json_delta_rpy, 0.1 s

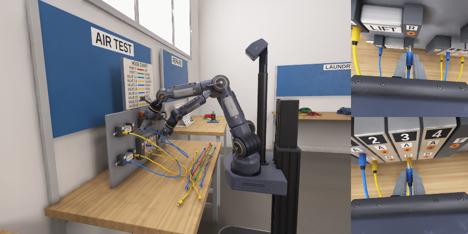R 628 -23 154, 57 0 -82, 1 -100 0, 12. L 629 235 296, 57 1 -82, 1 -100 -1, 12. Base. Camera 98 1299 511, 30 -95 -14, -96 -29 -3

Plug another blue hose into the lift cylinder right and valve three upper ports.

{"right": {"grip": 0.00}, "left": {"position": {"x": 0.0, "y": 0.1, "z": 0.3}, "grip": 0.00}}
